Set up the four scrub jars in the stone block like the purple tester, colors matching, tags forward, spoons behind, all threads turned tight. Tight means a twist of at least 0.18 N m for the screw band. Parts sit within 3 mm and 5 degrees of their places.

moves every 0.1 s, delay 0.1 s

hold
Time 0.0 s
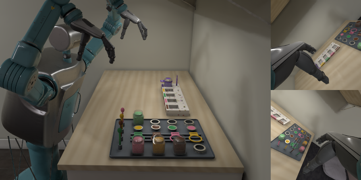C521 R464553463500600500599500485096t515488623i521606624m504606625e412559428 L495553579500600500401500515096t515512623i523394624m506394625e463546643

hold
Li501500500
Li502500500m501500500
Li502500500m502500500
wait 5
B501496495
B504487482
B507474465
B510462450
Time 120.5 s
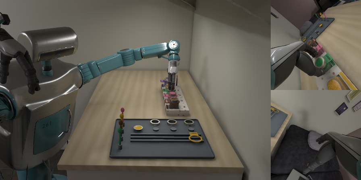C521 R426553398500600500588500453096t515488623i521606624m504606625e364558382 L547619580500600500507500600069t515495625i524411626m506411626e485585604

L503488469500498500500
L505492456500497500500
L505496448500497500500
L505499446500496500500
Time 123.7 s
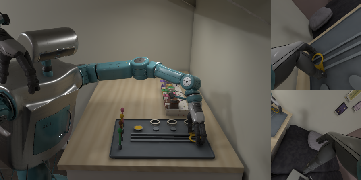C521 R426553398500600500588500453096t515488623i521606624m504606625e365558382 L559638475500600499479501598073t515497625i524410626m506409626e505586549

L500501500t500496500i500501500m500501499
Lt500496500m500503499
Li500503500m500504500
Lt500496500i500503500
Lt500495500m500504500
hold
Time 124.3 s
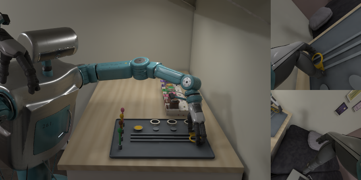C521 R426553398500600500588500453096t515488623i521606624m504606625e365558382 L559638475500600499479501598071t515496624i524410625m506410625e505586549

hold
L500493500
L500485501
L499475507
L499469515e496480514
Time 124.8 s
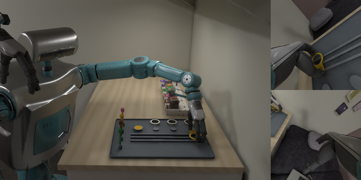C521 R426553398500600500588500453096t515488623i521606624m504606625e365558382 L559632476500600499479501598071t515496624i524410625m506410625e505584550

L498467528500499500500e496480527
L496470539500498500500e495483539
L495478548500496501500e492486547
L495485552500494501500
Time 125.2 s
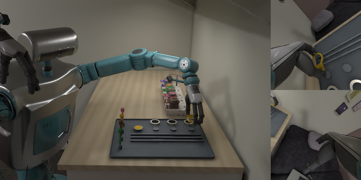C521 R426553398500600500588500453096t515488623i521606624m504606625e365559382 L557620492501600499476501597071t515496624i524410625m506410625e502576565

L495490553500492500500
L495493553500491500500
L495495553500489501500
L495495553500487501500
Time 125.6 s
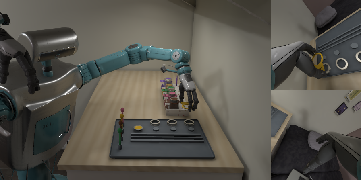C521 R426553398500600500588500453096t515488623i521606624m504606625e365559382 L555617514501600498463502593071t515496624i524410625m506410625e496576586

L495496553500485500500
L494496552501484500500
L495496550501482501500
L496496547500482501500
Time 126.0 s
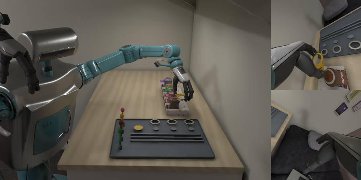C521 R426553398500600500588500453096t515488623i521606624m504606625e365559382 L552615536501600499442501581071t515496624i524410625m506410625e486581602

L496497545500482500500
L496497542501481500500e483519522
L496496540501481500500
L497497538500481500500
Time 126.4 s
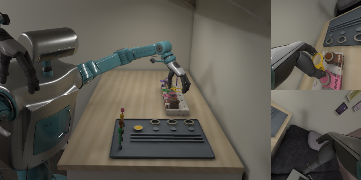C521 R426553398500600500588500453096t515488623i521606624m504606625e365559382 L551614554501600499422501563071t515496624i524410625m506410625e478588612

L497496536500481500500
L496498534500481501500
L497498532500482501500
L497498531501482500500
